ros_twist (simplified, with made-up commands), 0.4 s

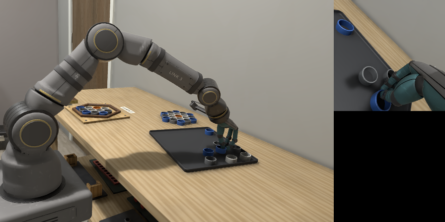R 605 -139 27, 0 0 -100, 98 -18 0, 0, tips 12 34 104, 18 43 105, 4 44 105. Base. Camera -71 -665 374, 60 75 -28, 79 -60 10

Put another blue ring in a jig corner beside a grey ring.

twist: {linear: {x: -0.027, y: 0.103, z: 0.048}, angular: {x: 0.01, y: -0.02, z: 0.43}}
gripper: {position: 0.000}
thumb: {thumb_x: 0.000, thumb_y: 0.000, thumb_z: 0.000}
index: {index_x: 0.000, index_y: 0.000, index_z: 0.000}
middle: {middle_x: 0.000, middle_y: 0.000, middle_z: 0.000}
cmd_vel: {linear: {x: 0.000, y: 0.000}, angular: {z: 0.000}}
